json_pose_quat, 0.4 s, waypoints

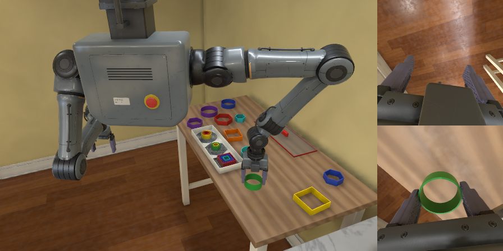R 77 -393 957, 0 0 -100, -5 -100 0, 71. L 231 316 971, 0 0 -100, 0 -100 0, 94. Base. Camera -834 -284 1753, 85 14 -51, 13 -99 -5
{"right": {"position": [0.077, -0.393, 0.957], "rotation": [0.000, 1.000, -0.026, 0.001], "gripper": 0.071}, "left": {"position": [0.231, 0.316, 0.971], "rotation": [0.000, -1.000, 0.000, 0.000], "gripper": 0.094}, "base": [0.000, 0.000, 0.000]}

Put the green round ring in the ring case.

{"right": {"position": [0.207, -0.329, 0.954], "rotation": [0.000, 1.000, -0.026, 0.000], "gripper": 0.068}}
